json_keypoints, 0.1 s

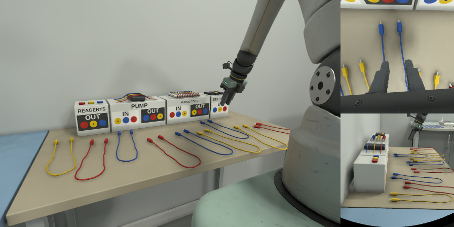R 582 -274 908, 40 4 -91, 10 -99 0, 26. Camera -57 323 1072, 87 -42 -25, -44 -90 1
{"arm": {"points": [534.0, -279.5, 1017.9, 580.0, -251.3, 908.2, 584.8, -297.4, 908.1]}}

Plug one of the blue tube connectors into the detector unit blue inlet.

{"arm": {"points": [561.1, -284.8, 979.8, 614.1, -254.7, 873.9, 619.7, -300.7, 873.7]}}
